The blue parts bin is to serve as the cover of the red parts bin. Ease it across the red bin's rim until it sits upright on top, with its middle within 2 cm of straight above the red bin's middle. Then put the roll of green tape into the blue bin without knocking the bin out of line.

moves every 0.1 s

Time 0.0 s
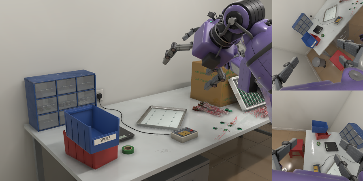C516 R569537586424557468459496591128e639566656 L536539451464564568591541510128e609562380

hold
hold
Le494506501
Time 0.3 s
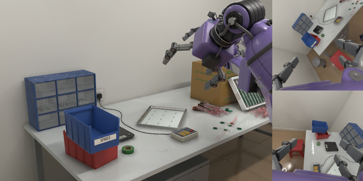C516 R569537586424557468459496591128e639566656 L536539451464564568591541510128e609562380

Le489510502
Le490508502
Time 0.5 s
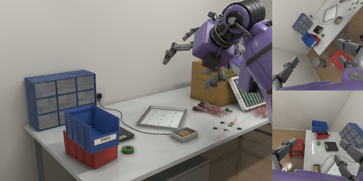C516 R569537586424557468459496591128e639566656 L536539451463564568591541510128e606564381

Le491507502
Le488509503
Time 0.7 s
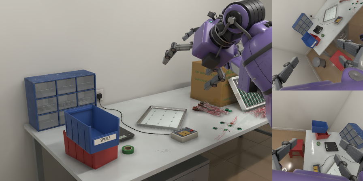C516 R569537586424556468459496591128e639566656 L536539451463564568591541510128e604566381

Le485512504
Le486511504
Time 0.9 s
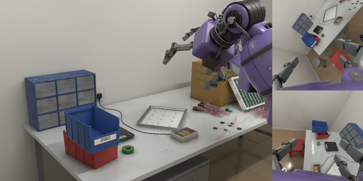C516 R569537586424556468459496591128e639566656 L536539451463564568591541510128e601568382

Le487508504
Re499501500 L500500500500500500460e486509505
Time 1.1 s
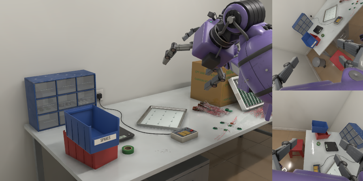C516 R569537586424557468459496591128e639566656 L536539451464564568591541510128e598570383

L497503505500500500460e487508505
L492508513500499499460
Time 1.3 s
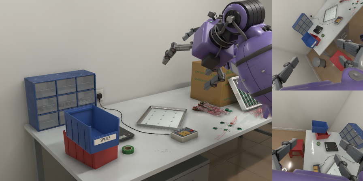C516 R569537586424556468459496591128e639566656 L536540452464564568591541510127e595572384

L485514522500498499460
L479519530500498499460
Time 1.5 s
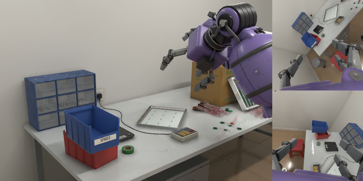C516 R569537586424557468459496591128e639566656 L533543456463564567591540512096e595572385

L476522536501498498460
L474523538501498498466
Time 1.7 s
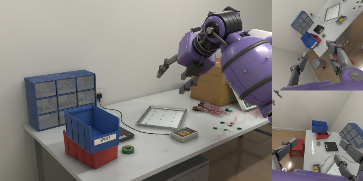C516 R569537586424557468459496591128e639566656 L527548464463565567591538513062e595568385

L476522535501497499500e498479503
L480518531501497499500e496480504
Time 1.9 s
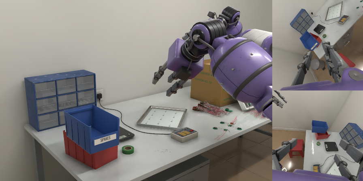C516 R569537586424557468459496591128e639566656 L522553473463565566592537515042e594563385

L482516527501498499500e495480505
L481516525501497499500e484494508
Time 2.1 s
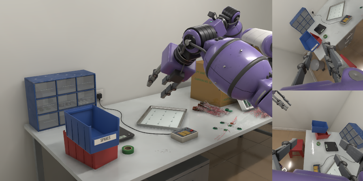C516 R569537586424557468459496591128e639566656 L518557479463566566592536516042e593557387

L480517526501497499500e469516512
L479517529501497498500e462522517
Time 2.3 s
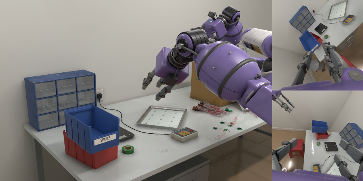C516 R569537586424557468459496591128e639566656 L514560484462566565592534519042e587560389

L477521533501495497500
L475522538501494497500
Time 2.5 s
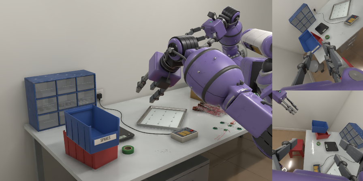C516 R569537586424557468459496591128e639566656 L508565491462567564592532522042e578565394

L474523540501494496500
L473524540501493495500
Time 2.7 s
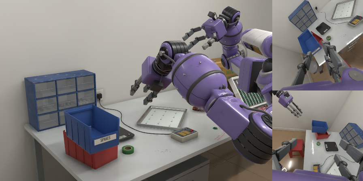C516 R569537586424557468459496591128e639566656 L504569498461567563592530525042e568569401

L473525540502491495500e464521536
L474524539501491495500e466522539
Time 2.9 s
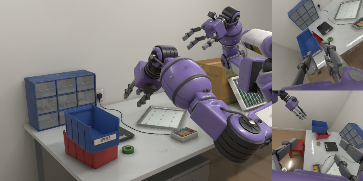C516 R569537586424557468459496591128e639566656 L497576509460569560591524532042e560573409

L481517533500494496500e467540548
L487511519501495497500e474560553
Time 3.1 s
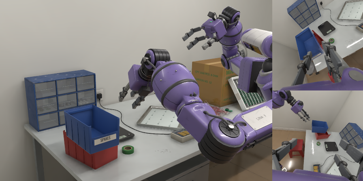C516 R569537586424557468459496591128e639566656 L492580517460571559591521536042e553581419

L490510510502495497500e486548541
L491510509501495498500e492526529
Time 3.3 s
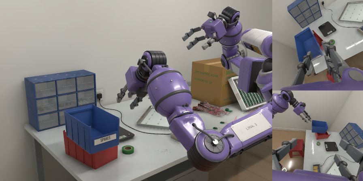C516 R569537586424557468459496591128e639566656 L491581519460571558590519539042e549593429

L492508510500496498500e493519527
L492508511500497498500e493518528
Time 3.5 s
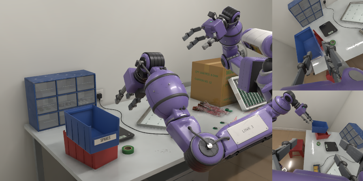C516 R569537586424557468459496591128e639566656 L488584522460571557589517542042e548597435

L488510515500496497500e493520535
L481516526501492495500e492525554
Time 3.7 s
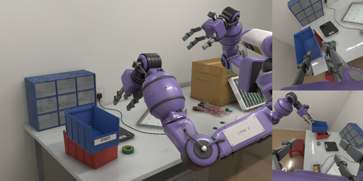C516 R569537586424557468459496591128e639566656 L487585524460572557589515544042e546601442

L476522535501490493500e494524566
L475524538501489493500e498518564
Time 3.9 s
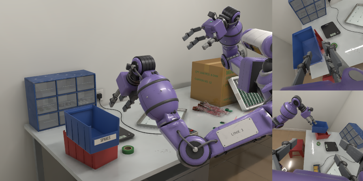C516 R569537586424557468459496591128e639566656 L481590533460574554586509551042e545606457

L478521534500490494500e501511554
L484516524500493496500e502506540
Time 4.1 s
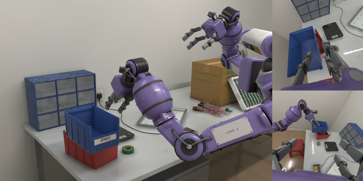C516 R569537586424557468459496591128e639566656 L476595540460576552582504557042e545608469

L490510515500495498500e502504526
L495505507
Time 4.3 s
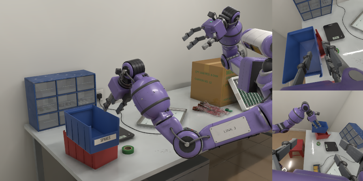C516 R569537586424557468459496591128e639566656 L473598544460577550580502560042e545609476

hold
hold
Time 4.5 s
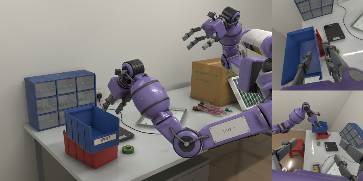C516 R569537586424557468459496591128e639566656 L473598545460577550580503560042e545609476

hold
L500500500
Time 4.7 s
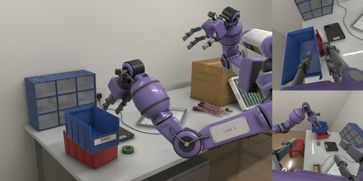C516 R569537586424556468459496591128e639566656 L473598545459577550580503561042e546610476

hold
L497504503
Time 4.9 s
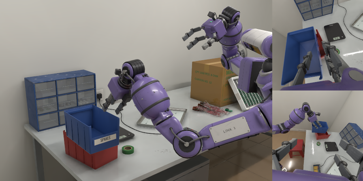C516 R569537586424556468459496591128e639566656 L473598545459577550579503561042e546610476

L494510506
L491516511
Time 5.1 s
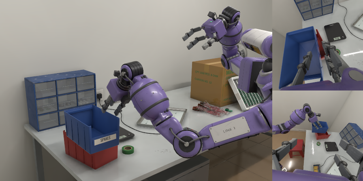C516 R569537586424556468459496591128e639566656 L471601546459577550580503561042e546610477

L488521515501499499500
L488522515e506507518
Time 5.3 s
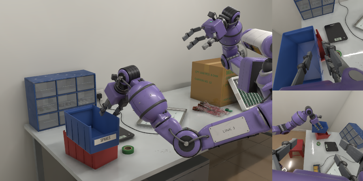C516 R569537586424557468459496591128e639566656 L468606550460577550579502561042e546611479

L489520512e508509522
L492516510500500501500e508508520
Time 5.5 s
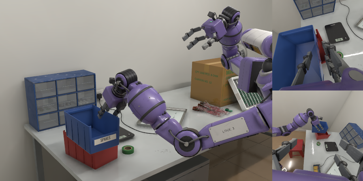C516 R569537586424557468459496591128e639566656 L466610553460577550579501561042e548612484

L494513508e506505514
L496507505
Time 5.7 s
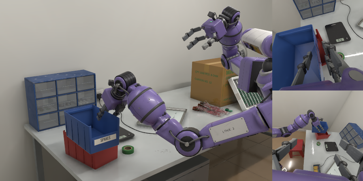C516 R569537586424557468459496591128e639566656 L465612554460576550579502561042e549613487

hold
L500501500
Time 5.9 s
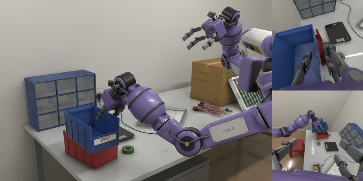C516 R569537586424557468459496591128e639566656 L465613554459576550579502561042e549613488

L500500500500500500460
L500500500500500500460
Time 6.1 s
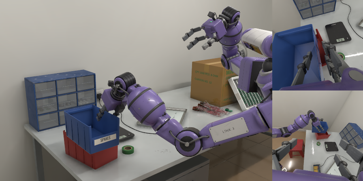C516 R569537586424557468459496591128e639566656 L465613554460576550579502561042e549613488

L500500500500500500460
hold
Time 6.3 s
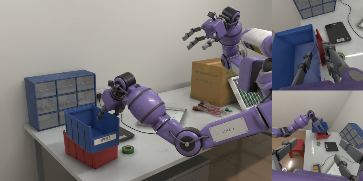C516 R569537586424557468459496591128e639566656 L465613554459576550579502561035e549613488

L500500500500500500460
hold
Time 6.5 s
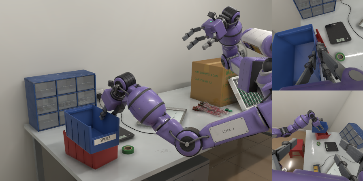C516 R569537586424557468459496591128e639566656 L465613554459576550579502561003e549613488

hold
hold
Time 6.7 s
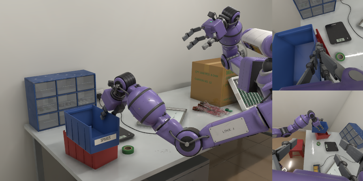C516 R569537586424556468459496591128e639566656 L465613554459576550579502561003e549613488

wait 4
L499498504501499500500
L498497509502499500500
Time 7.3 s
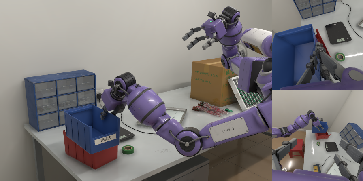C516 R569537586424557468459496591128e639566656 L464613555459576550579502562003e549613488

L496497516502498501500e502497516
L493498521501497501500e504495524
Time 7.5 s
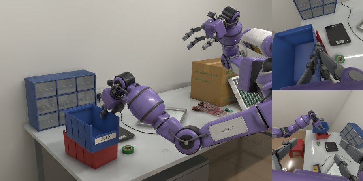C516 R569537586424557468459496591128e639566656 L463613558459576551578501563003e550612491

L493498525500497501500e504491528
L493499525500497501500e504490527
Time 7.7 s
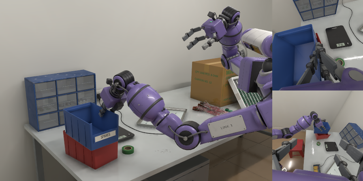C516 R569537586424557468459496591128e639566656 L462613563458576550577501564003e550610498

L493498525500497501500e503488522
L494498524500497501500
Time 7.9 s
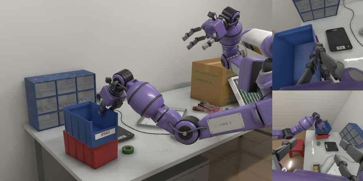C516 R569537586424557468459496591128e639566656 L460613569457576548575501566003e551607503

L494498521
L495499517500498501500
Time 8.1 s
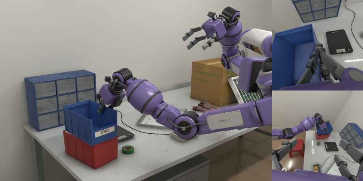C516 R569537586424557468459496591128e639566656 L459613574456576547574501567003e551603506

L497500511
L499502505499500500536
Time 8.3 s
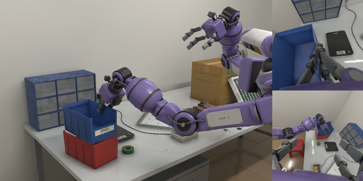C516 R569537586424557468459496591128e639566656 L458613577455576546573502568003e551602508

hold
hold
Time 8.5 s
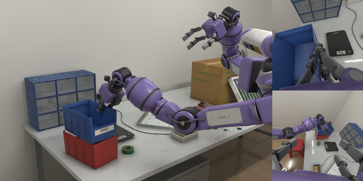C516 R569537586424557468459496591128e639566656 L458613577456577546573502568003e551601508

hold
hold
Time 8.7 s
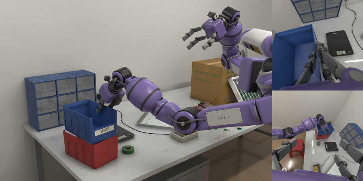C516 R569537586424557468459496591128e639566656 L458613577455577546574502568017e551601508

hold
hold
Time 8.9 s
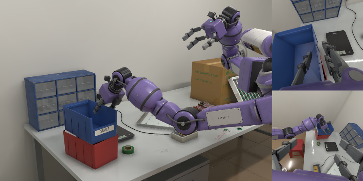C516 R569537586424557468459496591128e639566656 L458613577455577546574502568042e551601508

hold
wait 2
R496509503500500500460 L505492495e504505502
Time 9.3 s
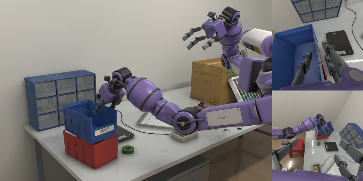C516 R569537586424556468459496591128e639566656 L458613577456577546573502568042e551601508

R491519508500501499460 L510483490e506507505
R486529512501501499460 L514476486e508507508
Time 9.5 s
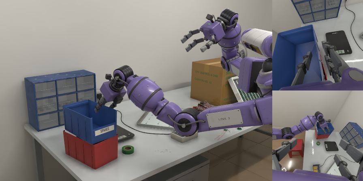C516 R567542587424557468459497591128e639570657 L460609575455576547574502568042e552603509

R482537515501501499500 L517471482e505505505
R480543517501501498463 L520470475499501501500
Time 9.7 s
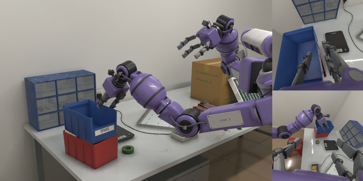C516 R563550591425558469459496591105e639577657 L464603571455576547574502568042e553604510

R479545518501502498500 L521472469499504502500
R479545517501502498500 L523476463499507504500
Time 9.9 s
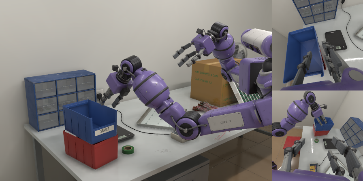C516 R558560595425559470460496592088e641586656 L469596564455575548575504566042e553607508

R478545515502502498500 L523480458498509505500
R476546513502503497500 L524482456498510505500
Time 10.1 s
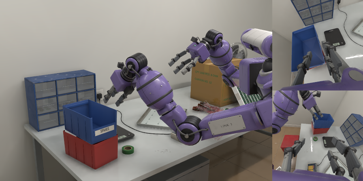C516 R553570598426561471461496592088e643593655 L474592555454574550579508561042e553611504

R474546509502503497500 L524482456499510505500
R473545505502503497500 L523482456499510505500e494507471
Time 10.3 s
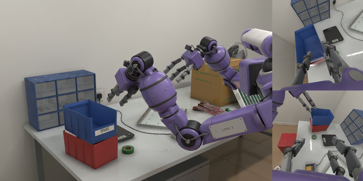C516 R548580600427563473463496593088e645596654 L480588545455572553583512555042e553613499

R472544502503503497500 L523482455498510505500e487503450
R471543497503504496500 L523482454498510505500e485500433
